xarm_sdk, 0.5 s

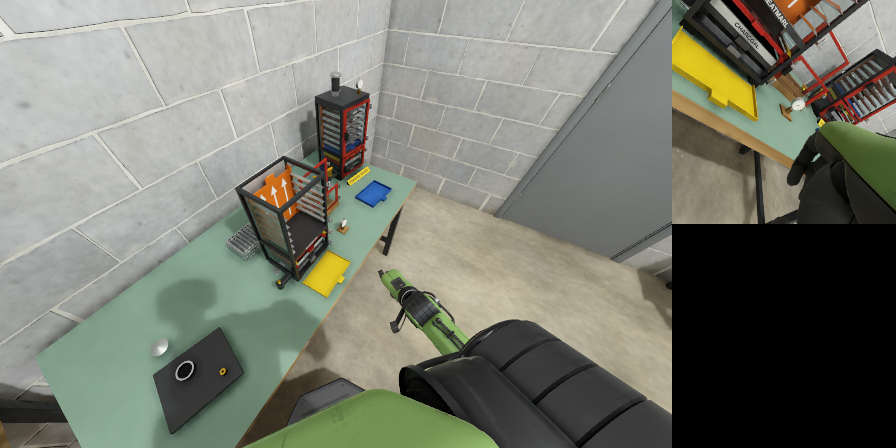R 379 -323 784, 24 -27 -93, 97 16 20, 20, tips 17 23 106, 17 72 108, 7 44 74, -10 40 66. Base. Head -20 49. Camera 116 -27 1516, 62 -23 -75, -35 -94 0
arm.set_servo_cartesian([378.8, -322.8, 784.2, 167.6, 17.2, 95.7])
arm.set_gripper_position(175)
arm.move_thumb(16.5, 22.9, 106.2)
arm.move_index(17.2, 71.5, 107.5)
arm.move_middle(6.6, 43.7, 74.1)
arm.move_ring(-10.0, 39.8, 66.3)
base.move(0.0, 0.0, 0.0)
head.move(-20.3, 49.1)

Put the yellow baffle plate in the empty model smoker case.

arm.set_servo_cartesian([382.4, -322.7, 782.5, 168.0, 17.2, 95.8])
arm.set_gripper_position(173)
arm.move_thumb(16.4, 22.7, 106.3)
arm.move_index(16.6, 71.1, 107.6)
arm.move_middle(6.6, 43.8, 73.6)
arm.move_ring(-9.9, 39.9, 65.5)
base.move(99.8, 1.6, 2.0)
